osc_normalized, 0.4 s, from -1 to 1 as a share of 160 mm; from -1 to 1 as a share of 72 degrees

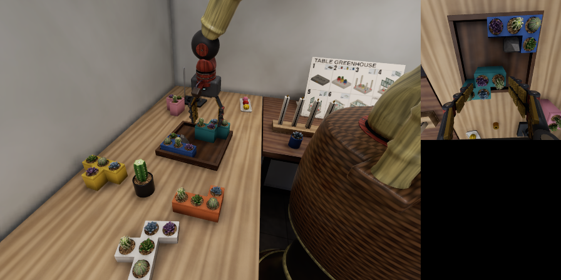R 506 258 92, 13 -11 -98, 68 73 1, 89. Base. Camera -101 534 464, 74 -36 -57, -41 -91 4

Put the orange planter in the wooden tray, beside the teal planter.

[-0.059, 0.026, 0.214, 0.004, 0.005, 0.043, 0.12, 0.000, 0.000, 0.000]
